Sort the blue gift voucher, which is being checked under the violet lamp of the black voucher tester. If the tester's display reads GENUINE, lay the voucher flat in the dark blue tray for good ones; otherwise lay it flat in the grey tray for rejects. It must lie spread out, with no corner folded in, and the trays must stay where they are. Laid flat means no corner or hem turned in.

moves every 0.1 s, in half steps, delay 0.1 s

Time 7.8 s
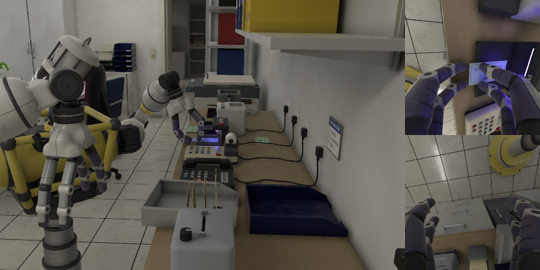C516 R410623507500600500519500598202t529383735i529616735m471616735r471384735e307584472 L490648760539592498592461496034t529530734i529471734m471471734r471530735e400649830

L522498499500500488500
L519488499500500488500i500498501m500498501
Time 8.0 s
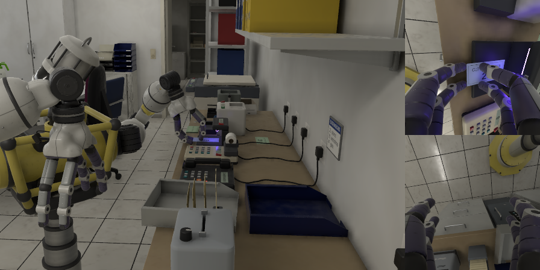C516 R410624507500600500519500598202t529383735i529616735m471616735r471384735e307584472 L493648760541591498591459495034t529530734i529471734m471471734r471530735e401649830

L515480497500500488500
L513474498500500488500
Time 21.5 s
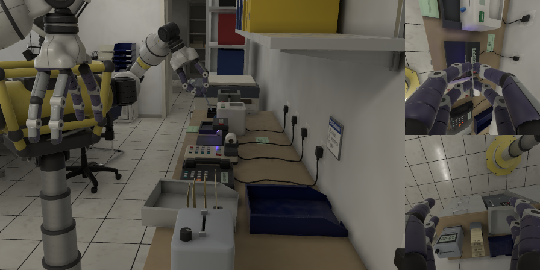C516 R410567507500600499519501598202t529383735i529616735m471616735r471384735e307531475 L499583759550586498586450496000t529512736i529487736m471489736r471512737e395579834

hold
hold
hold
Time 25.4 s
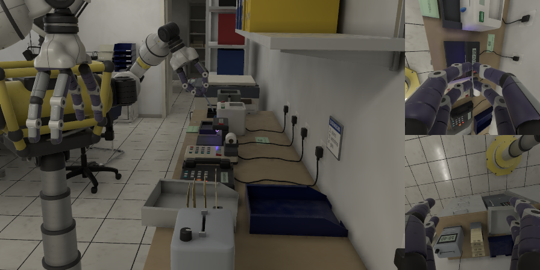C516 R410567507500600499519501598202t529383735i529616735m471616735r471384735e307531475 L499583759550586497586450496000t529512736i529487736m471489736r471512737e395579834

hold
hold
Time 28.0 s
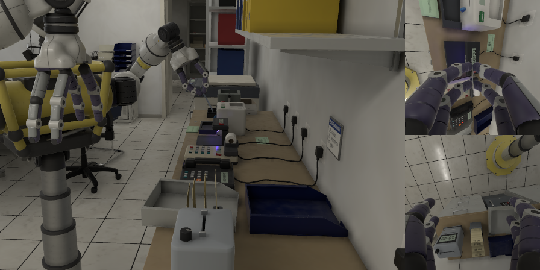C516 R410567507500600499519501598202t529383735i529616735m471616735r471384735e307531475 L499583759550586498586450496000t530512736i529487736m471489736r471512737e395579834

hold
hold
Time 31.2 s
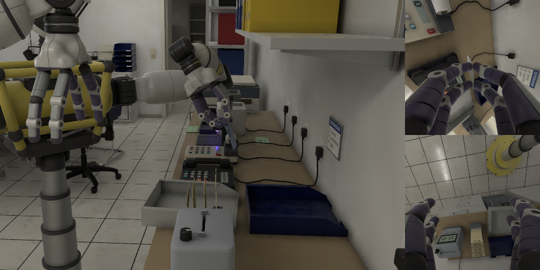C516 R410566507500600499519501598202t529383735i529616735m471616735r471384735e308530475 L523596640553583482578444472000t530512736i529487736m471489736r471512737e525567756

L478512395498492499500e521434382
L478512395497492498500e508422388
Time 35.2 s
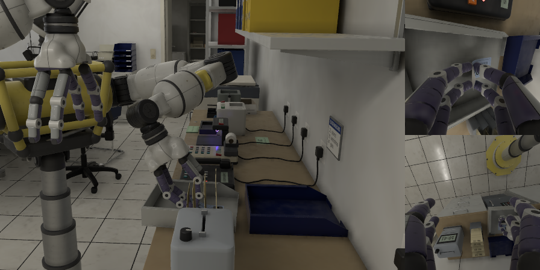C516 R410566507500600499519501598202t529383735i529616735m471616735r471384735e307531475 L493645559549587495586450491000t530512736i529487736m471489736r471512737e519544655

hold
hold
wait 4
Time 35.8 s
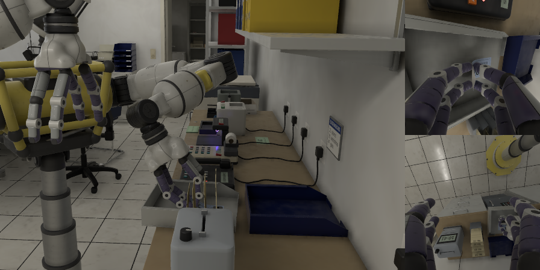C516 R410567507500600499519501598202t529383735i529616735m471616735r471384735e307531475 L493645559549587495586450491000t530512736i529487736m471489736r471512737e519544655

hold
hold
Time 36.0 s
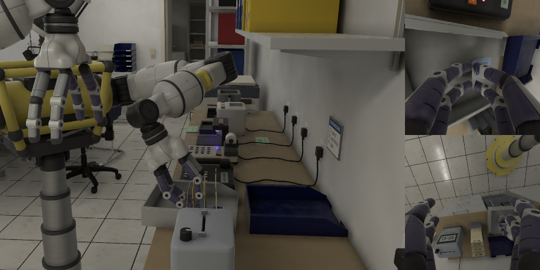C516 R410567507500600499519501598202t529383735i529616735m471616735r471384735e307531475 L493645559549587495586450491000t530512736i529487736m471489736r471512737e519544655

hold
hold
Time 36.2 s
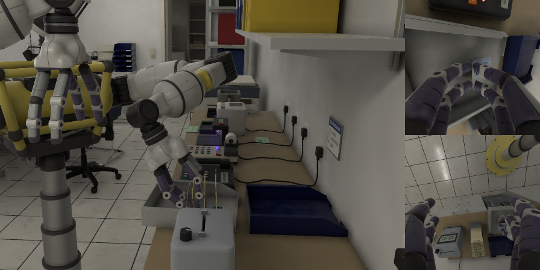C516 R410566507500600499519501598202t529383735i529616735m471616735r471384735e307531475 L493645559549587495586450491000t530512736i529487736m471489736r471512737e519544655

hold
hold
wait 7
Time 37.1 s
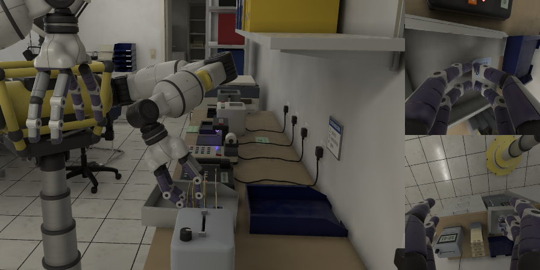C516 R410567507500600499519501598202t529383735i529616735m471616735r471384735e307531475 L493645559549587495586450491000t530512736i529487736m471489736r471512737e519544655

hold
hold
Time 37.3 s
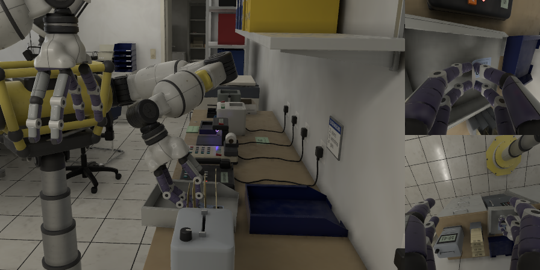C516 R410567507500600499519501598202t529383735i529616735m471616735r471384735e307531475 L493645559549587495586450491000t530512736i529487736m471489736r471512737e519544655

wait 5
Lm500516493r500484493
Lt500494496i500509495m500508495r500491495
Lt500509498i500493497m500492497r500507497
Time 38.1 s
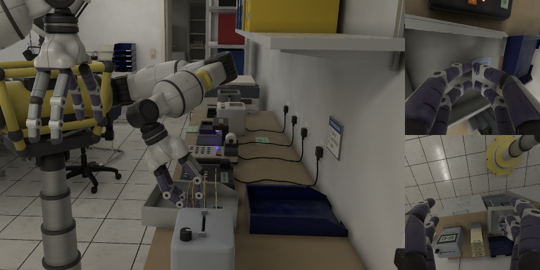C516 R410567507500600499519501598202t529383735i529616735m471616735r471384735e307531475 L493645559549587495586450491000t530512736i529488736m471489736r471512737e519544655

Lt500519498i500482498m500481498r500519498
Lt500521500i500478500m500478500r500522500
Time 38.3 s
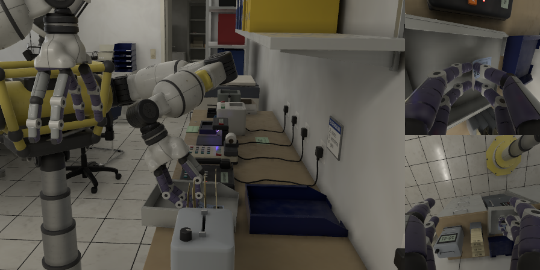C516 R410566507500600499519501598202t529383735i529616735m471616735r471384735e307531475 L493645559549587495586450491000t530513735i529488735m471488735r471512735e519544656

Lt500513500i500484501m500484501r500516501
hold
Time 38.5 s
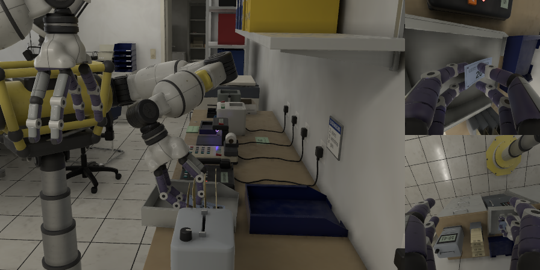C516 R410567507500600499519501598202t529383735i529616735m471616735r471384735e307531475 L493645559549587495586450491029t530529734i529474734m471474734r471526734e519544656

Lm500499500
L498498499
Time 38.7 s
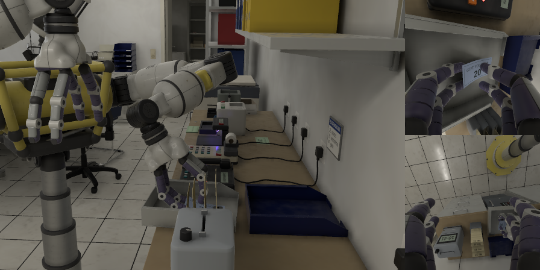C516 R410566507500600499519501598202t529383735i529616735m471616735r471384735e307531475 L493645559549587495586450491040t530533734i529467735m471467734r471533735e519544656

L487490502501500510500
L476480502502500520500
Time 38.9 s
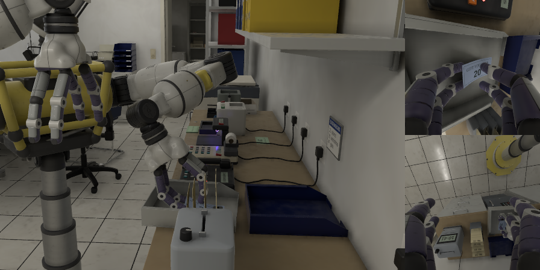C516 R410567507500600499519501598202t529383735i529616735m471616735r471384735e307531475 L492645559549587495587451491040t530533734i529467735m471467734r471533735e519544655

L472458504502500524500
L470438503503500527500
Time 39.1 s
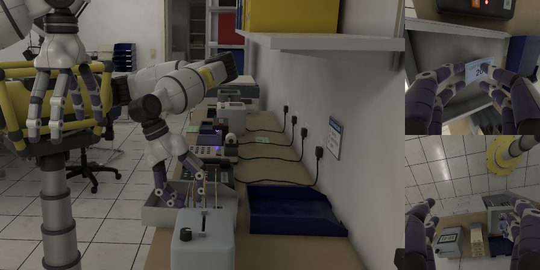C516 R410566507500600499519501598202t529383735i529616735m471616735r471384735e307531475 L489642559542591496590458491040t530533734i529467735m471467734r471533735e520544657

L476422502503500523500
L483418502503500515500e495466516
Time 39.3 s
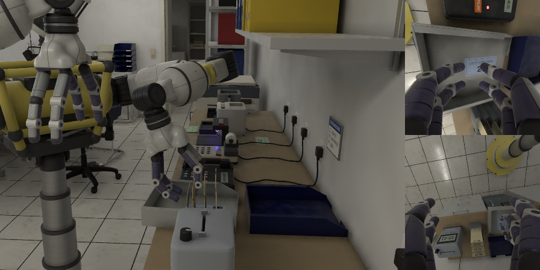C516 R410566507500600499519501598202t529383735i529616735m471616735r471384735e307531475 L486635560533594496594467490040t530533734i529467735m471467734r471533735e521543661

L488422500
L488430500
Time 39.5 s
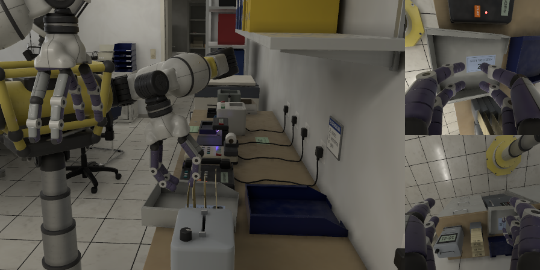C516 R410567507500600499519501598202t529383735i529616735m471616735r471384735e307531475 L484626560529596497595471490040t530533734i529467735m471467734r471533735e521540663

L490444501
L493454500
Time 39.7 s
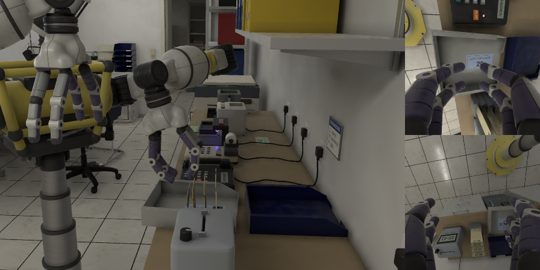C516 R410566507500600499519501598202t529383735i529616735m471616735r471384735e307531475 L483619560529596496595471490040t530533734i529467735m471467734r471533735e520536664

L497472501
hold
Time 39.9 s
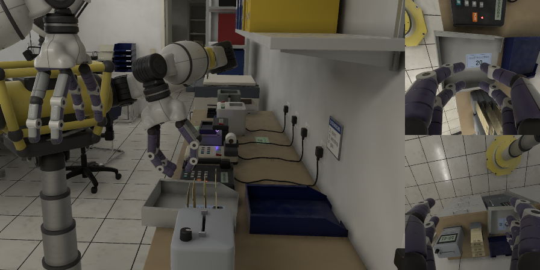C516 R410567507500600499519501598202t529383735i529616735m471616735r471384735e307531475 L482614560529596497595471490040t530533734i529467735m471467734r471533735e519534664

hold
hold
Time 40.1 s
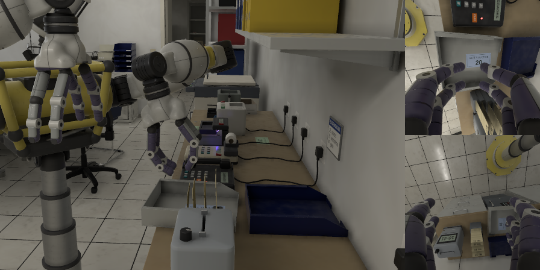C516 R410567507500600499519501598202t529383735i529616735m471616735r471384735e307531475 L482614560529596497595471490040t530533734i529467735m471467734r471533735e519533664

hold
hold
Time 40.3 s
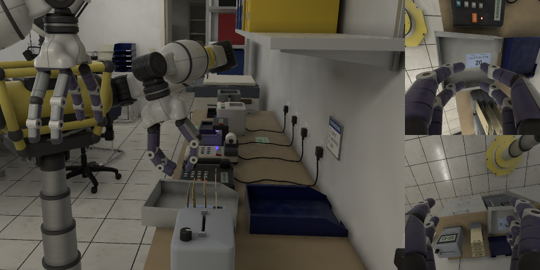C516 R410567507500600499519501598202t529383735i529616735m471616735r471384735e307531475 L482614560529596497595471490040t530533734i529467735m471467734r471533735e519533664

hold
hold
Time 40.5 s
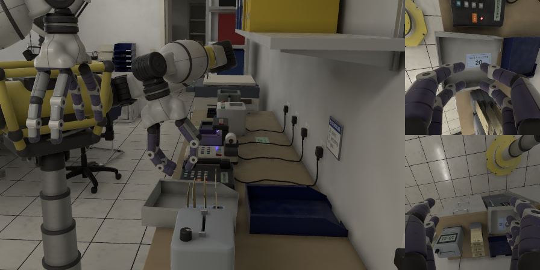C516 R410566507500600499519501598202t529383735i529616735m471616735r471384735e307531475 L482614560529596497595471490040t530533734i529467735m471467734r471533735e519533664

hold
hold
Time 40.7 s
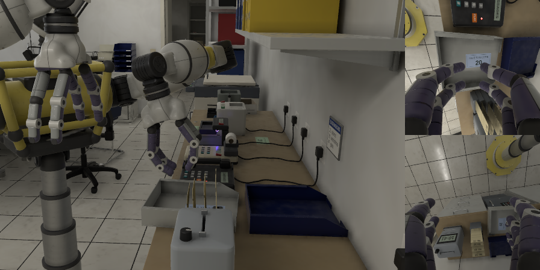C516 R410566507500600499519501598202t529383735i529616735m471616735r471384735e307531475 L482614560529596497595471490040t530533734i529467735m471467734r471533735e519533664

hold
hold
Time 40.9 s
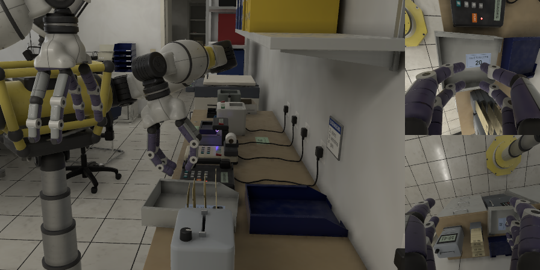C516 R410566507500600499519501598202t529383735i529616735m471616735r471384735e307531475 L482614560529596497595471490040t530533734i529467735m471467734r471533735e519533663

done
